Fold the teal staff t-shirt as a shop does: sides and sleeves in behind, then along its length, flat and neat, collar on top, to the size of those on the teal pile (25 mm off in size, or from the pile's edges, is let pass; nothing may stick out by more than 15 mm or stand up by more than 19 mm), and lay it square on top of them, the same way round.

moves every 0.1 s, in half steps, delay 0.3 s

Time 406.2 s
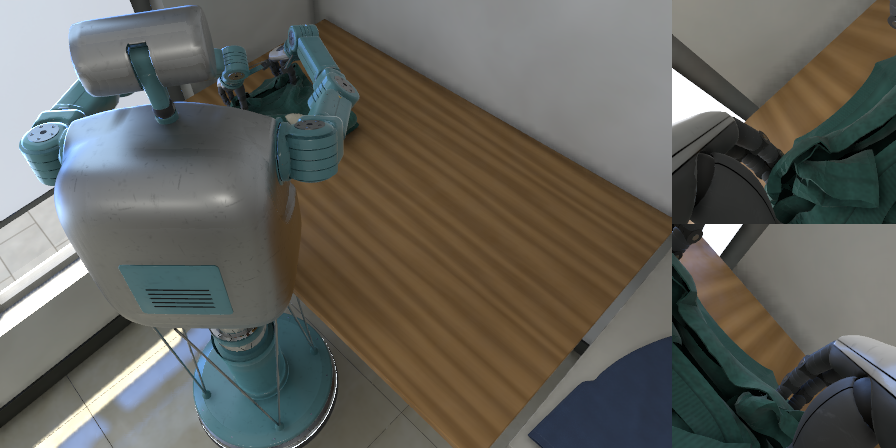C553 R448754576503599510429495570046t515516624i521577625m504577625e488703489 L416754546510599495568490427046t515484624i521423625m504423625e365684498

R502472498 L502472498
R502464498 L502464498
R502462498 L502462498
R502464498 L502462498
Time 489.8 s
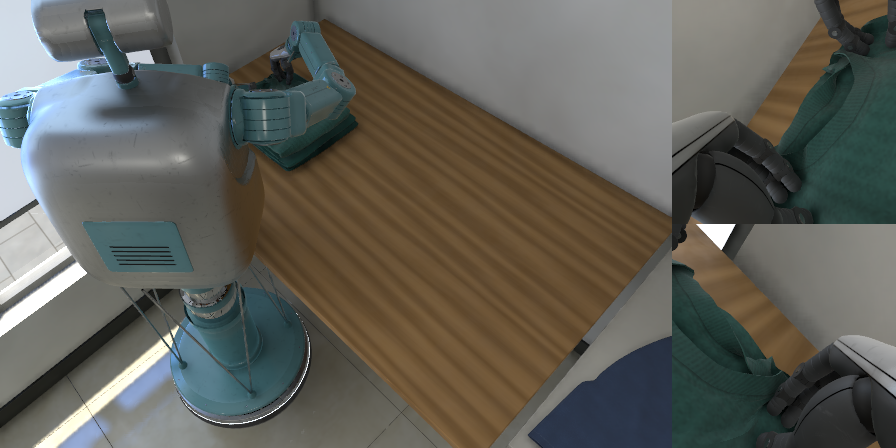C553 R446762584500600500427500568016t515532624i522562626m504562625e486710502 L412762552505600501526499403016t515469624i521438625m504437625e343703517

Rt500501500
Li499499500
Ri500501500
Lm500500501
Rm499501501
Lt500500501
hold
R498502500 Li501500500m500499500
R498494500 L498492500
R500484500t500502499m500502501 L498482500
R500472502m501502501 L500472500
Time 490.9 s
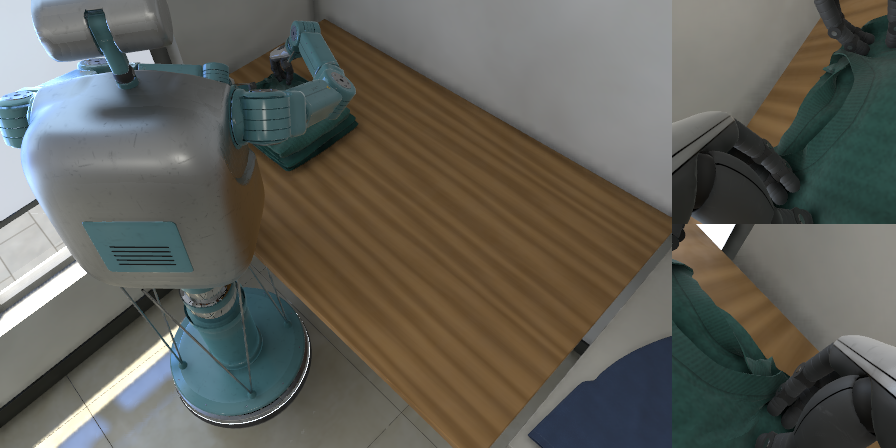C553 R446762584500600500427500568016t515531624i521562625m503562625e486710502 L412762552505600501526499403016t515469625i521438625m504438626e343703517

R500466502 L502468502t500499499e499478508
R500464502t500499500m501500500 L502464502502500500500t500500499
R500464500m500499499 L500464500
R500468500 L500468500
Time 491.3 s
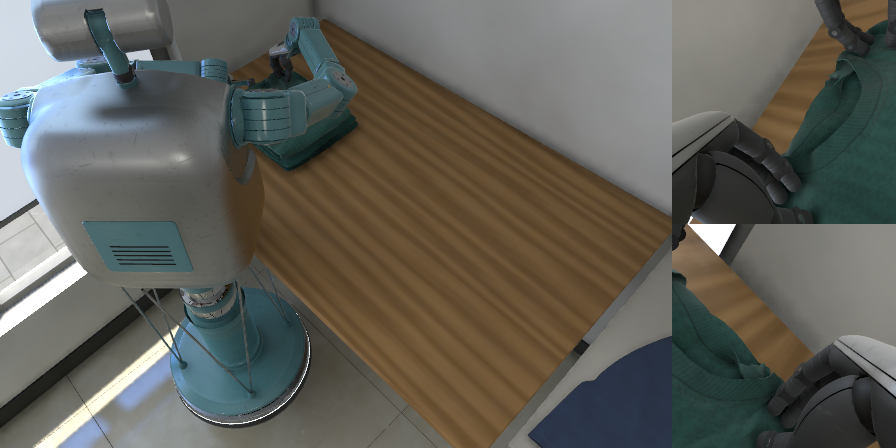C553 R446756585500600500427500568015t515533624i521563625m504564626e488709503 L411756553505600501526500403016t515468625i521438625m504437626e343701518

R500474500t500499501 L500474500
R500486500 L500486500
hold
R500500500 L500500500
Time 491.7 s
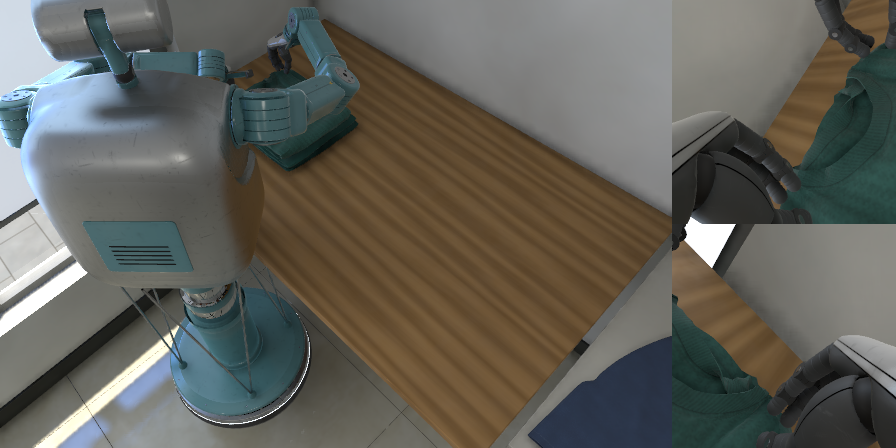C553 R446750585500600500427500568016t515531624i521563625m504562625e489707503 L411750552505600502526500403017t515469624i521438625m504437626e342698519

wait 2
R509492491t500498500i500501500m500502500 L498494500498504500500t500503500i500497500m500497499
R521482484498498498500t500492500i500507500m500507500 L494486503496510500500t500508500i500491500m500492499
R530474477t500487500i500512500m500513500 L492478503496514500500t500513500i500486500m500487500
R534470475498496498500t500483500i500517500m500517500e537484486 L490478503496514498500t500517500i500483500m500483500
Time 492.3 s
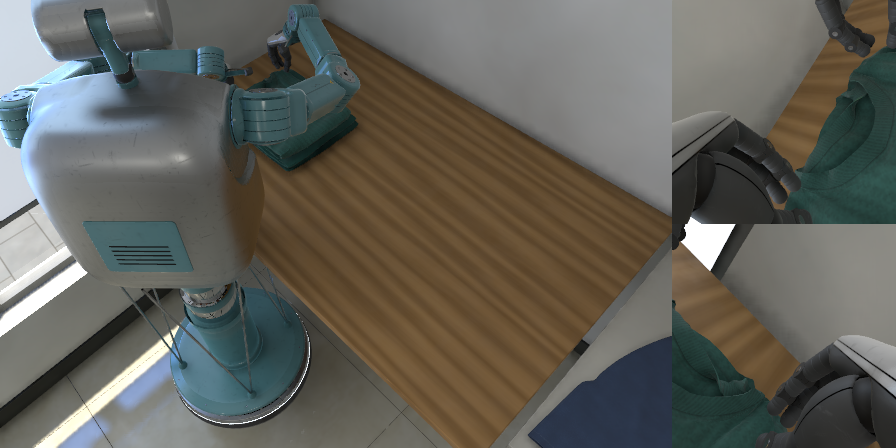C553 R447749584500600500427500568017t515531625i521563625m504563625e490706503 L411749552505600501525500403018t515469624i521437625m504437625e342697519

R537468472496496496500t500482500i500518500m500518500 L490476503496516498500t500518500i500482500m500482500
R541462470496496496500t500484500i500515500m500515500 L490472505494518499500t500515500i500486500m500486500
R543460466496496496500 L488470505494520499500
R547458463496496496500 L486468505494520499500
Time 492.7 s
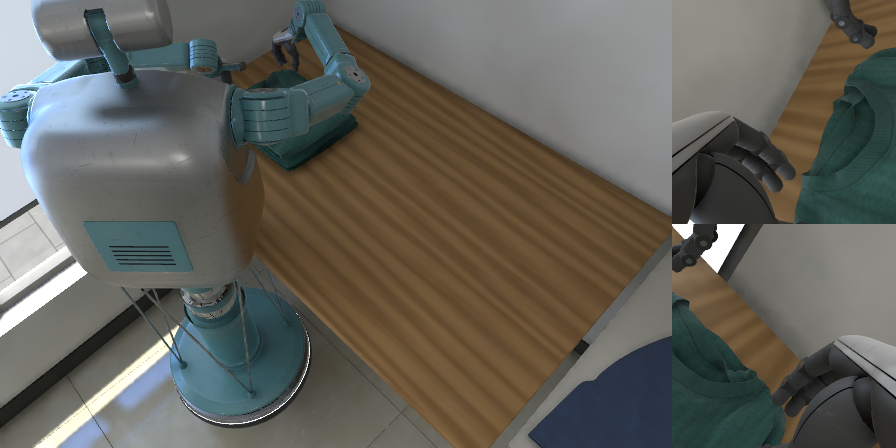C553 R454743579502600498425503566051t515514625i521580626m504580625e497704500 L410745553506600498515497401052t515486624i521419625m504419625e337694521

R549456463493494495500 L486466505494522501500
R550454461493494495500i500501500 L486466505494522501500e472472505
R552452461494494497500 L487466507492522499500
R554454459494494497500 L487464507492524499500
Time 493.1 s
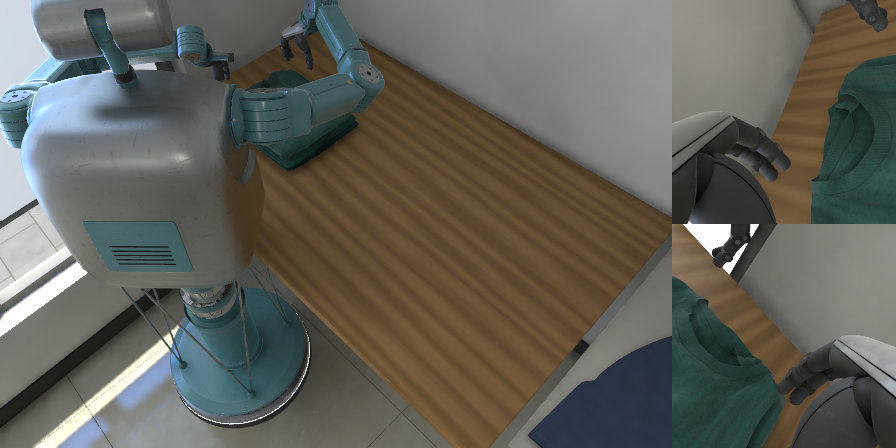C553 R465734570506600494423508563070t515504625i521589626m504589625e505700495 L407737554505600492498492400070t515495624i521411625m504411625e331690521

R552454461493494495500 L486464505492524499500
R550454461493496495500 L486464505494522499500
R550454461496496496500 L486466505494522499500
R551458463496494496500 L488468505494520499500
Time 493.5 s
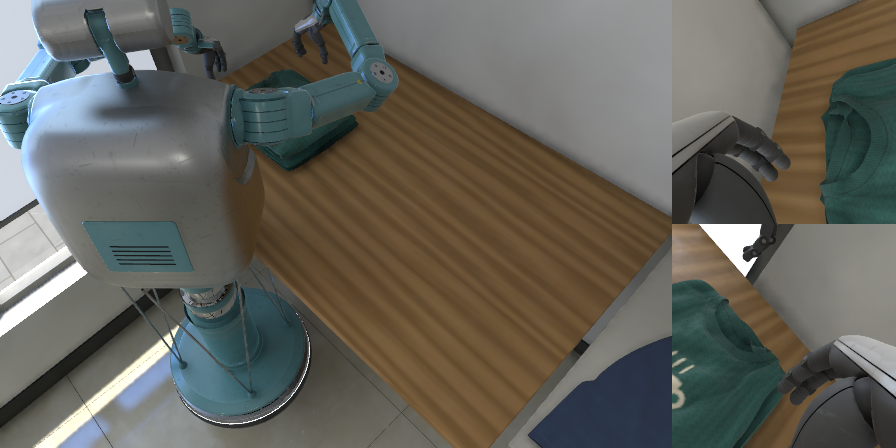C553 R476724562510599491421513560070t515504625i521589626m504589625e512695491 L404730555504599486481487403070t515496624i521411625m504411625e326685522

R547460465494494497500 L488470505494520499500
R541462468494496497500 L490472505494518499500
R537464470496496496500 L490474505494518501500
R536468472496496496500 L490476503496516500500
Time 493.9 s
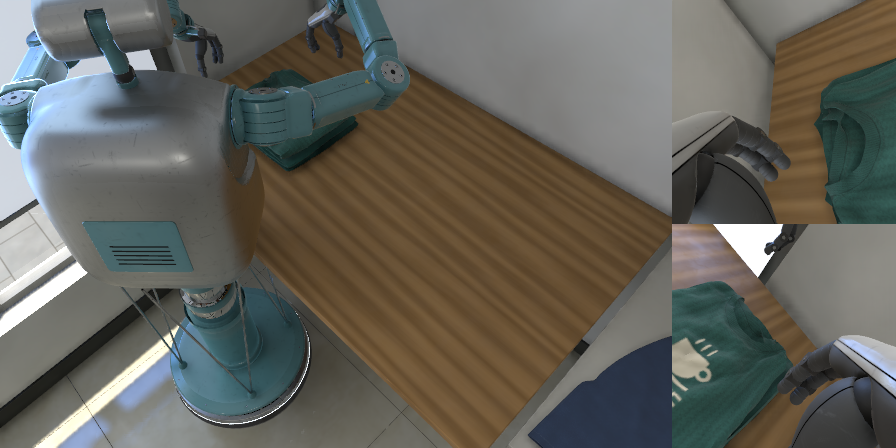C553 R485716555512599489419516557070t515504625i521589626m504589625e517690486 L402724556503598482469483407070t515496624i521411625m504411625e322682522

R532474477496496496500 L492478503496514500500
R526478481 L494484503496510498500
R515486489 L496490502
L498498500498502500500
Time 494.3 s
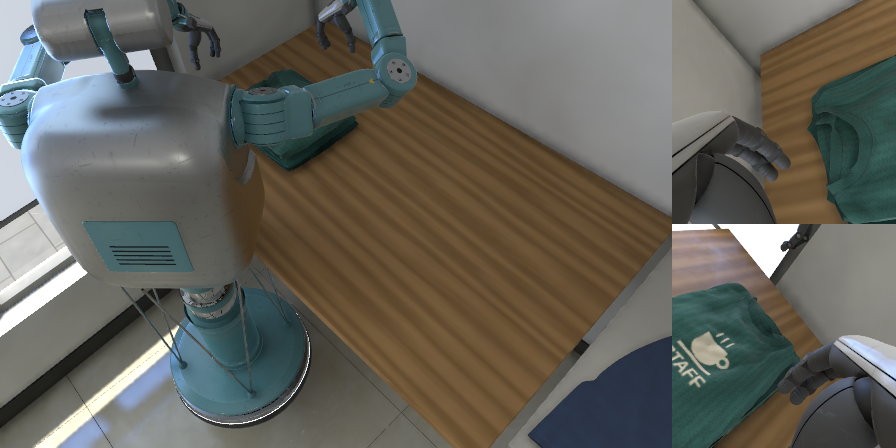C553 R492709549515598486418520554070t515504625i521589626m504589625e520687483 L400719556500598478458480411070t515496624i521411625m504411625e320680521

hold
L500500500
hold
R494504505t500504500i500495500m500494500 L504502502502500500500t500505500i500495500m500495500
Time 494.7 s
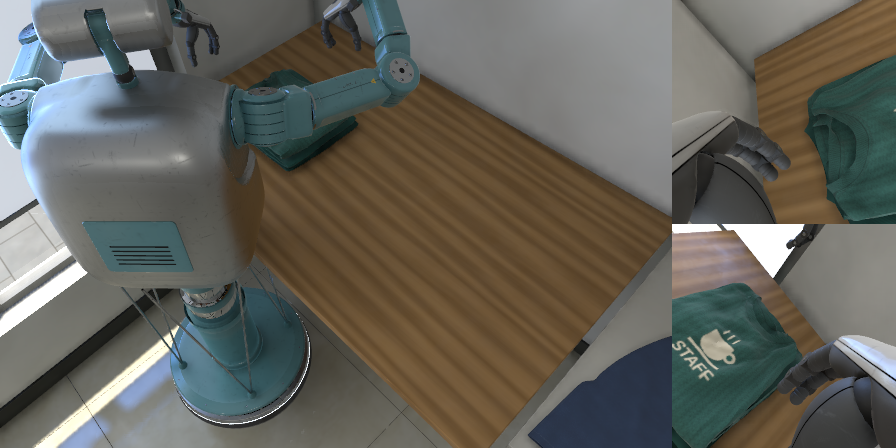C553 R494707548515598486418520554070t515504625i521589626m504589625e521686482 L399718556500597476455479413070t515496624i521411625m504411625e320680521

R485508511t500509500i500490500m500489500 L511508505t500510500i500490500m500489500
R476514518502502500500t500510500i500489500m500488500 L515512507504500502500t500512500i500488500m500488500
R472516523502502502500t500510500i500489500m500488500 L519514508504502502500
R468520525502502502500t500509500i500488500m500488500 L521516508504502500500
R467522529502502502500t500509500i500487500m500488500 L521518510506502499500
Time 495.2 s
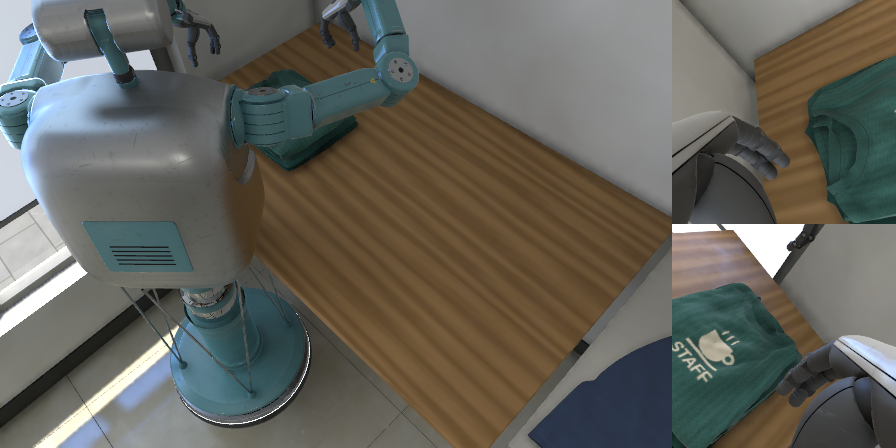C553 R492708549515598486418520554058t515509625i521583626m504582625e520687484 L400718557500597478456480413084t515502624i522404626m504404625e322680522

R463524530504504502500t500510500i500488500m500489500 L523520510506500501500
R461526532504504504500t500511500i500494500m500495500 L523522512506500501500
R459530532504504504500t500503499i500497499e482510518 L525524510506502499500e520504502
R457534532504502504500t501513496i500490497m500495498 L523526512508502499500
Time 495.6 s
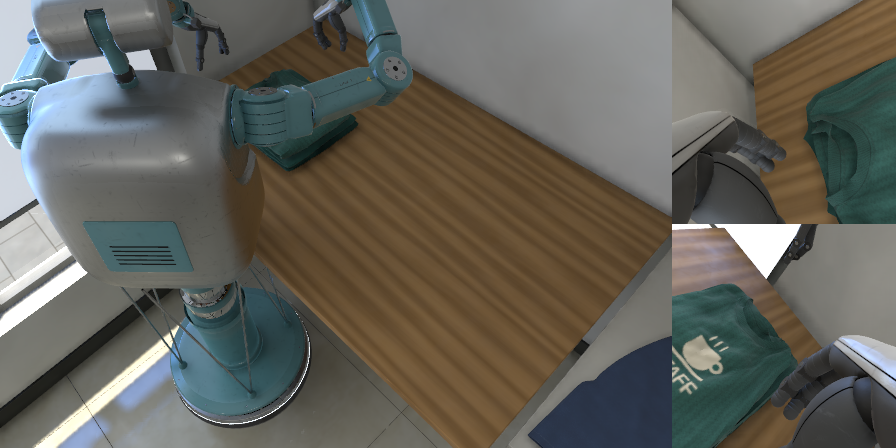C553 R485713555514598487419519555033t515520625i521568626m504567625e516689488 L404722559499598481455483413095t515508624i522398625m504399625e326682522

R455534534504502504500t500504500i500499500m500499500 L523528510508502499500
R457538534504504504500t501508498i500496499m500497499 L523530510508500501500
R455538534504504504500t501516495i499491497m500495498 L521532510508502501500
R455540533504504504500t500498500i500502500m500501500 L519532510508502501500
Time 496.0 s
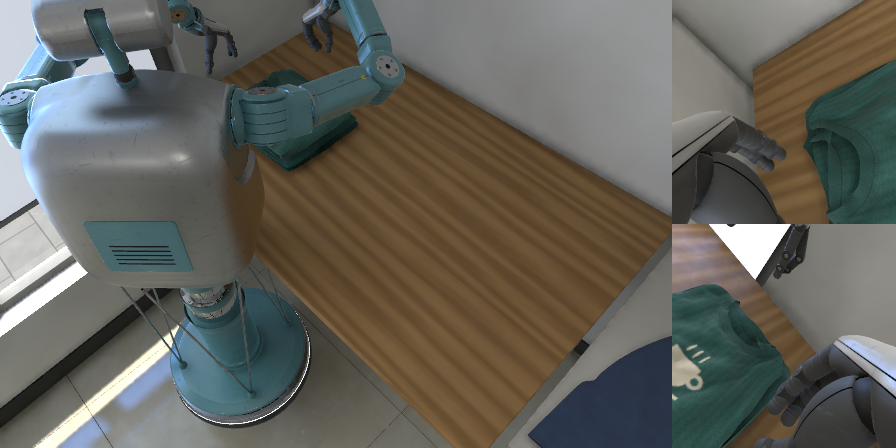C553 R477719562511599490420515558015t516531623i521559624m504562625e512692492 L410727561499599486454487412095t515508624i522398625m504398625e330683523

R457540532504504504500t500504499i500498499m500498499 L517532510508502501500
R457542532506504503500t499491504i501508503m500504502 L517532508508502499500
R459540530506504503500 L513532509506500499500
R461540528504504504500 L511532509504500500500
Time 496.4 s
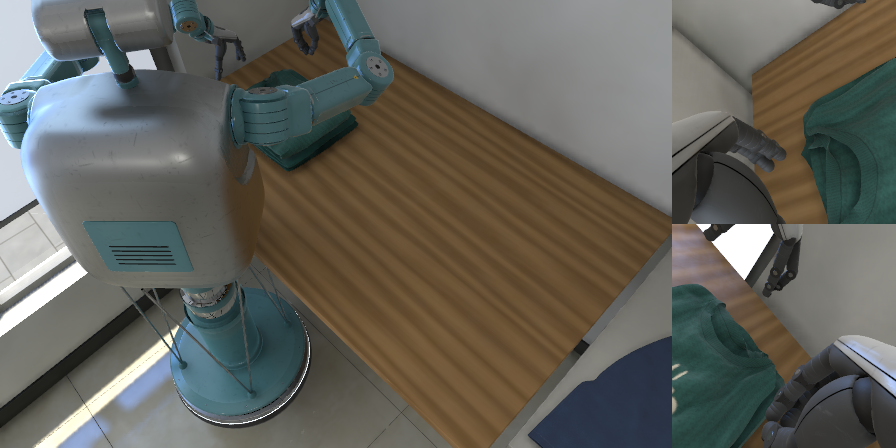C553 R467727569508599492421512560005t516538622i521556623m504560624e506696496 L414733564497600491453491412095t515508624i522398625m504398625e334686522

R462542526504504504500 L509534509
R464542526504504504500t500499500 L509534507
R468540523504506504500 L507532505
R470538521504506504500 L507530505
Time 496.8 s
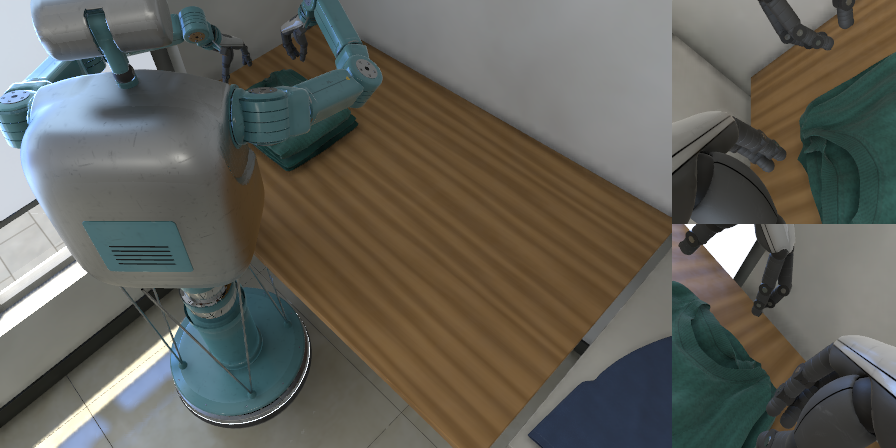C553 R458737576505600495423507563015t515532625i521562626m504562625e500700499 L417741566497600495452494412095t515508624i522398625m504398625e337690522

R472538519504506504500 L505528506
R475534516504504504500 L504526504
R479532514504504504500 L504524502
R481530512502504504500 L502520504e506504499
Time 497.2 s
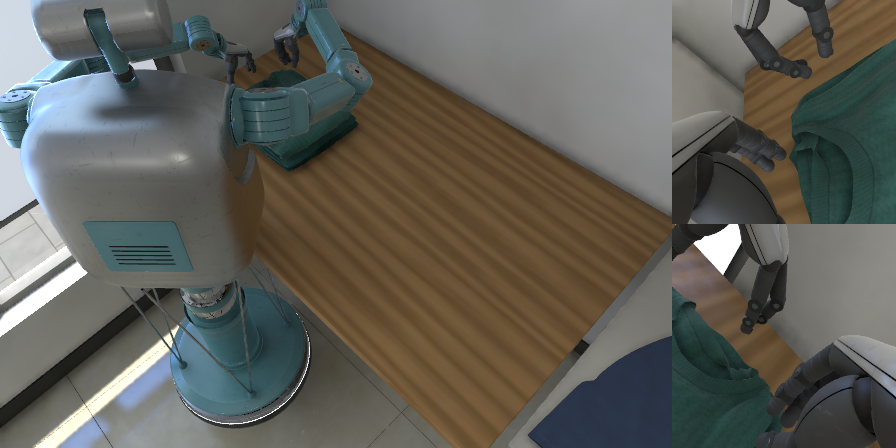C553 R452744580503600497425504566016t515531625i521562626m504562625e494704501 L418747567497600495452494412095t515508624i522398625m504398625e339693521

R487524507 L502520502e504502500
R492518505 L500516502
R498518500502500500500 L500518500
R500522500 L500522500
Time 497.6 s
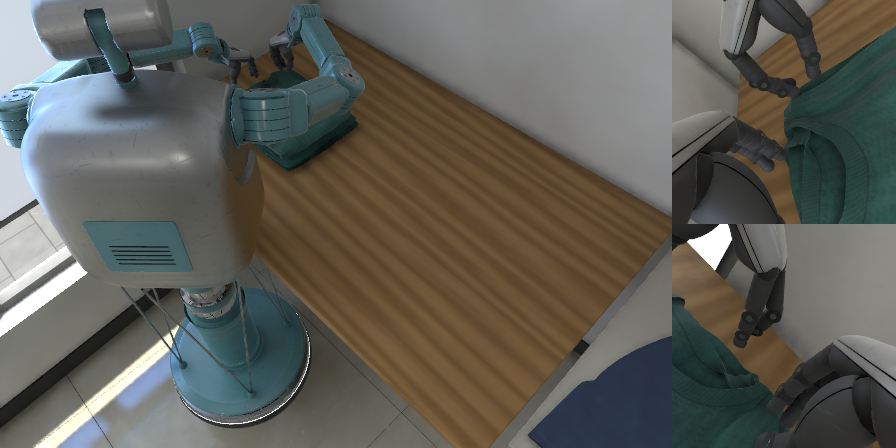C553 R447750583500600499427501568016t515531625i521562626m504562625e491707502 L419752568497600495452494412095t515508624i522398625m504398625e341695520

R502526500 L500526500
R500526500 L500526500
R500526500 L500526500
R500524500 L500524500
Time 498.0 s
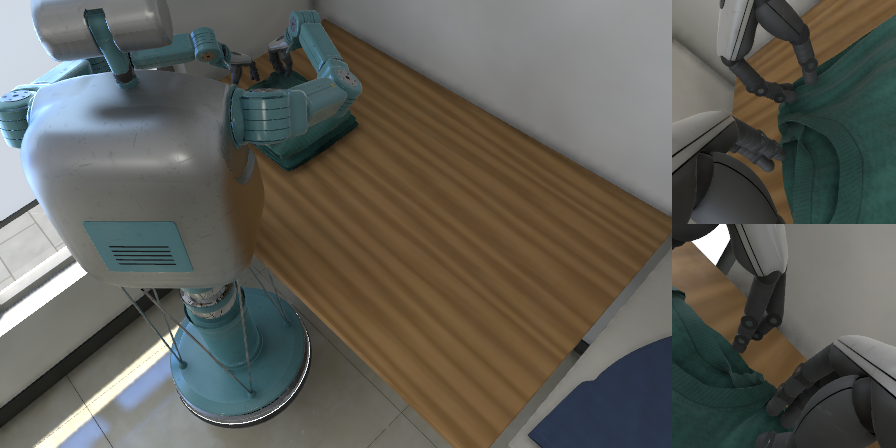C553 R447755583500600500427500568016t515531625i521562626m504562625e490709501 L419756568498600495452494412095t515508624i522398625m504398625e341697520

R500524500 L500522500
R500520500 L500520500
R500514500 L500514500
L500508498
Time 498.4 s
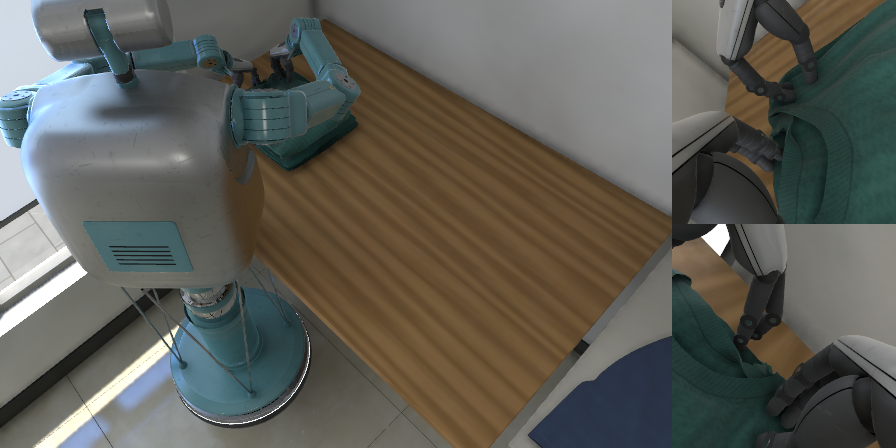C553 R447760583500600500427500568016t515531625i521562626m504562625e489711501 L419761568498600495452494412095t515508624i522398625m504398625e342700519

Li499501500
L500504500
Ri500500499
hold
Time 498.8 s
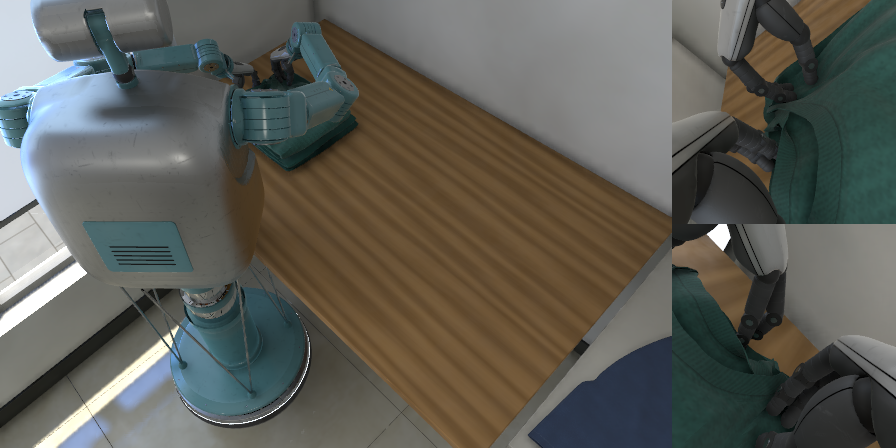C553 R447762583500600500427500568016t515531625i521562626m504562625e488711501 L419763568498600495452495412096t515509624i521398625m504398625e342701518

Lt500499500m501500500
Ri499501500
Li501500500
R500504500
R498504502 L498502500500502500500m500499500
R498504504 L498502502500506500500
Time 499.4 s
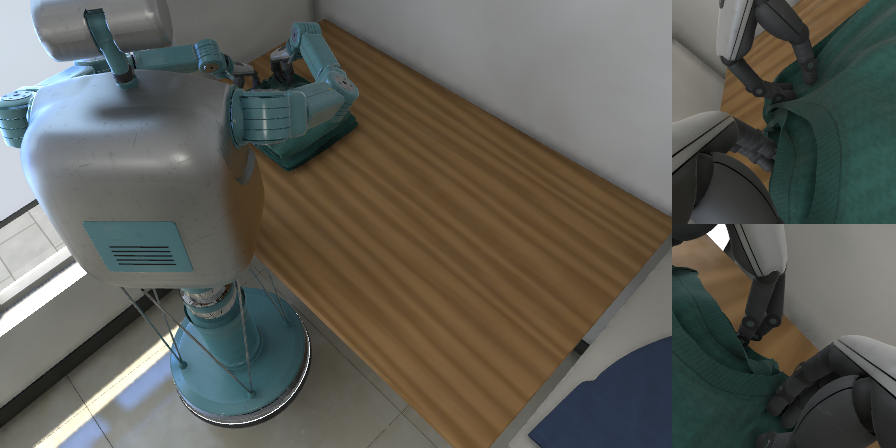C553 R447762583500600500427500568016t515531625i521562625m504562625e488711501 L419763568498600495452495412095t515508624i521398625m505398625e343701518

R496502504i500501501 L496502502500508500500
R496504504 L496502502502508500500m499500500
R495504507t500500499i501500501m500501500 L496502502502508500500
R493504509 L496504502500508500500i500501501
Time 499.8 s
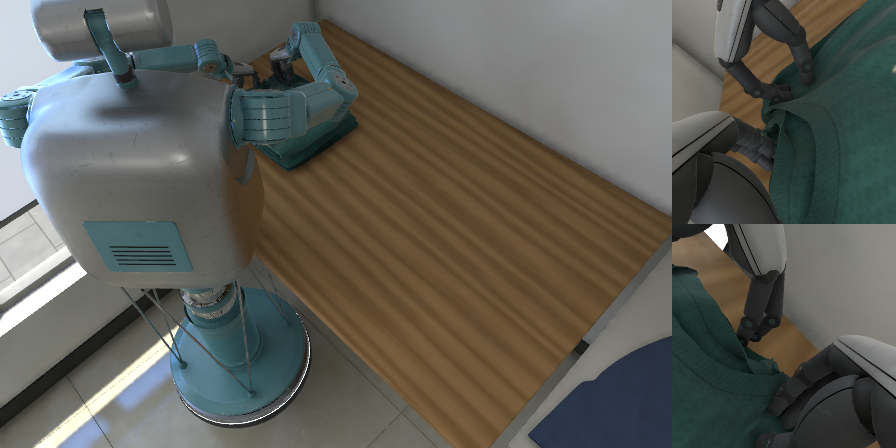C553 R446762584500600500427500568016t515531625i520562625m504562625e487711501 L418763568497600495449495414096t515508624i521398625m505398625e342700518

R493504509 L494504505500508500500
R493504509 L494502505500510500500
R495504507t500502500i500502500m500502501 L496502504502510498500
R495504507t500503500 L496502502502508498500t499499500
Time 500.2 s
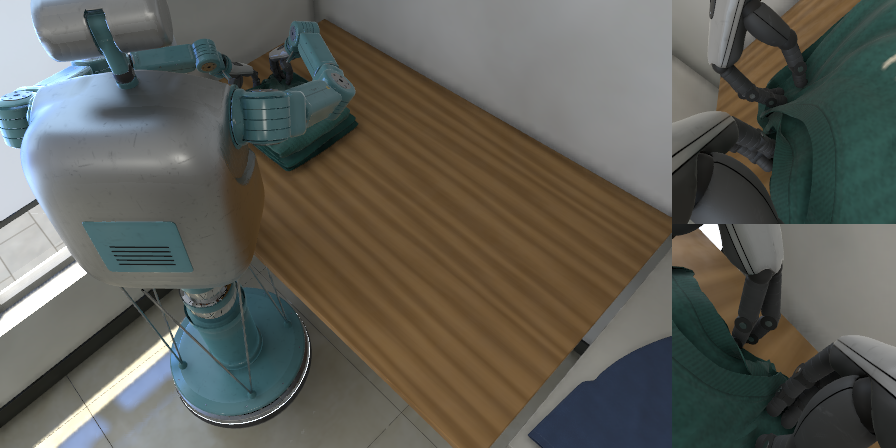C553 R445762585500600500427500568017t515529624i521561626m504561625e486710502 L418763568497600496444495417095t516508624i521398625m504398625e341700518

R495504507 L496504502500506500500
R495504507t500504500m500502501 L498502502500506500500
Ri500503501
hold
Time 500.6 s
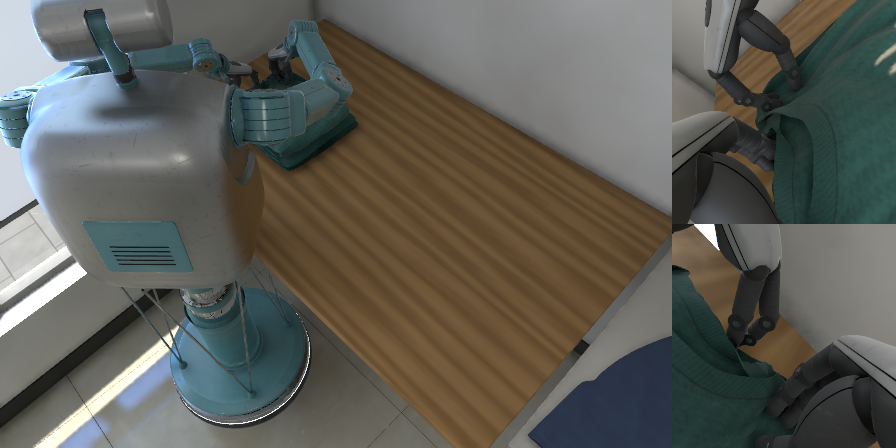C553 R444762586500600500427500568017t515530624i521561625m504562625e484710503 L417763569498600497440496420095t516508624i521398626m504398625e339700518

Lt498499500
Rt500504499
Lt498498500
R498502500 Lt499497500i499501500
R498492500m499502501 L500492500t499496500
R500482502 L500480500t499496501
R500470502i500501500 L500468502
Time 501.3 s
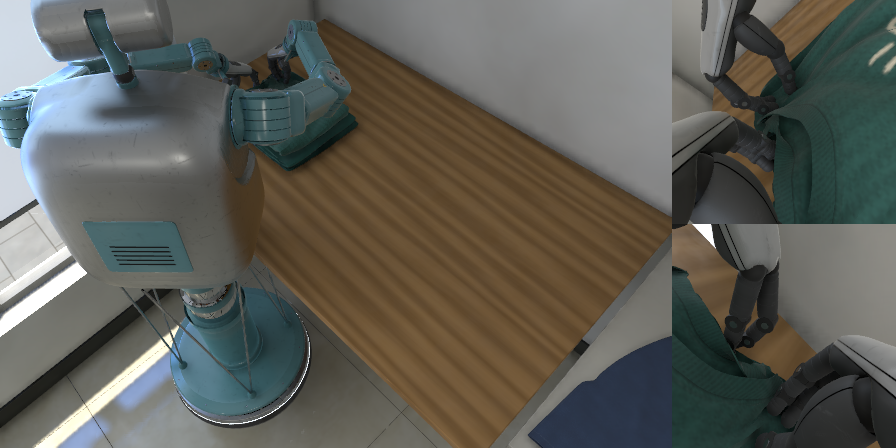C553 R444762586500600500427500568016t515531624i521563626m504562625e484710504 L417763569498600497439497421094t515507624i521399626m504398625e339700518

R500464500 L500462502t500501501i501499500
R500460500t500499500i500499499m501499499 L500460500t501504500e493474509
R500460500t500498500 L500462500
R500464502i500499500 L500466500
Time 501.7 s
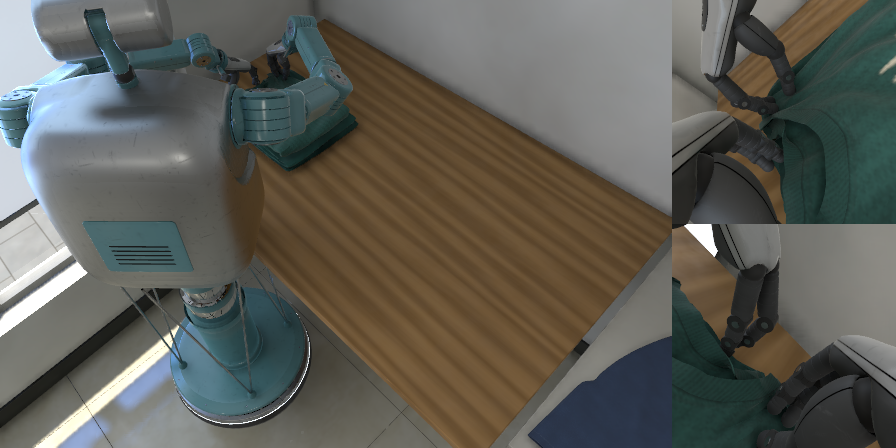C553 R444757586500600500427500568015t515534624i521564626m503564626e485708504 L417758569498600497439497421091t514504625i520399626m504398625e338698519

R500472500 L500472500
R500484500 L500484500
R500494500 L500494500
hold
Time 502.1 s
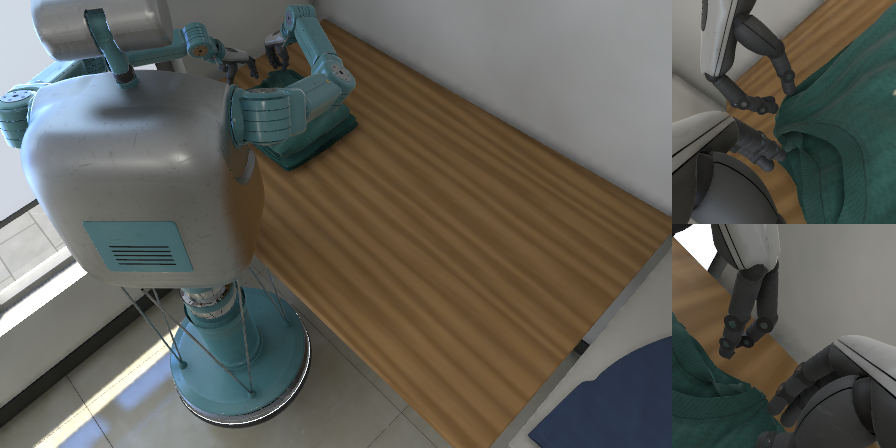C553 R444750586500600500427500568016t515532624i521563625m504563625e486706505 L417751569498600497439497421095t515508624i521398626m504398625e337694521

hold
R513488489498498498500e518490496 L496490496498498500500
R528474479498496498500 L489480491496496500500
R541460470496494496500 L485470487494494501500
R547456463494492497500 L485466485494494501500
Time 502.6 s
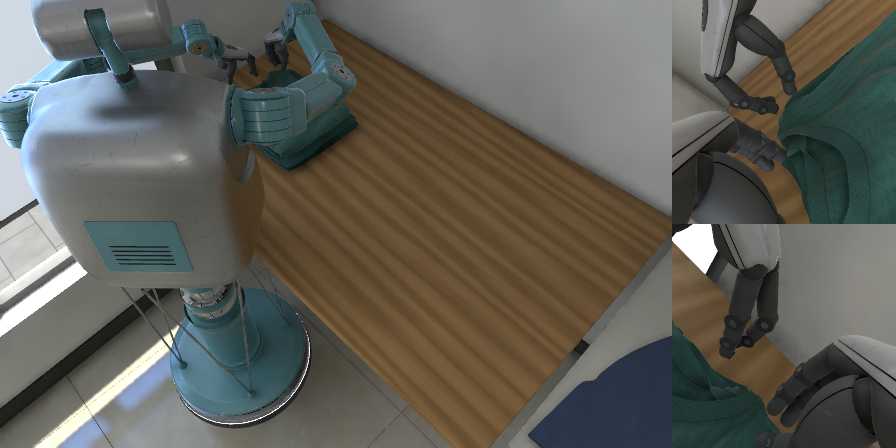C553 R444749586500600500427500568016t515532624i521562626m504563625e488705505 L417750569498600497439496421095t515508624i521398626m504398625e336693521

R554450461493492495500 L480460484494494501500
R560446456493490495500 L478458482492492501500
R564440454493490495500 L478452480490492501500
R566438451493490493500 L476452480490492501500
